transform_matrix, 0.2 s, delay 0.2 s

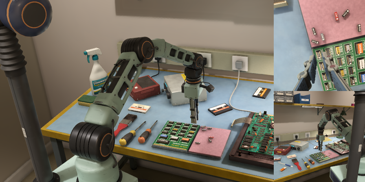R 655 34 886, -1 0 -100, -96 -29 1, 18. Base. Camera -585 -769 1815, 65 60 -46, 63 -77 -10
matrix: 0.293 -0.956 -0.009 0.655 -0.956 -0.293 -0.002 0.034 -0.001 0.009 -1.000 0.886; gripper: 0.018
base: 0.000 0.000 0.000

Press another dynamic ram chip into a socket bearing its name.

matrix: 0.333 -0.943 -0.010 0.670 -0.943 -0.333 -0.001 -0.026 -0.003 0.010 -1.000 0.880
